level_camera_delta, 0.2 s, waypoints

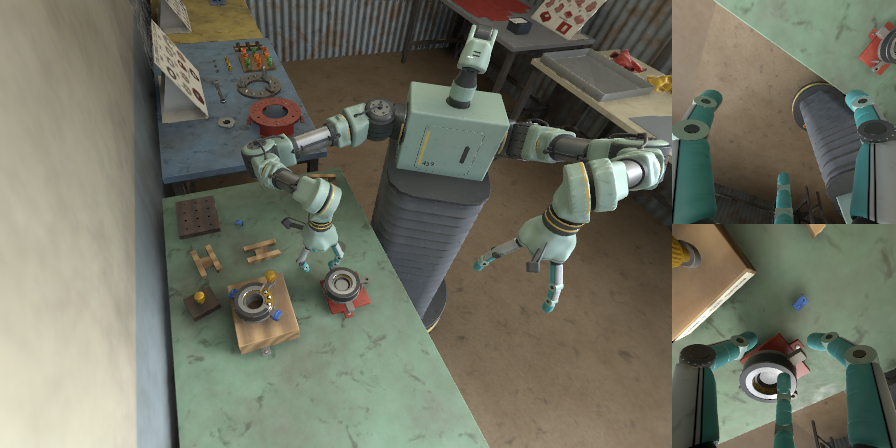R 13 828 587, 1 100 -1, 73 0 68, 62, tips 0 -43 147, 33 19 147, -31 18 147. L 419 597 414, 0 100 0, -99 0 15, 142, tips 0 82 147, 71 -41 147, -71 -41 147. Base. Camera 928, 6 75 65, 100 -7 0

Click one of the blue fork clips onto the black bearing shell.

R466505525500519500482t500512500i492496500m506497500 L500500500500500500500 B500500500
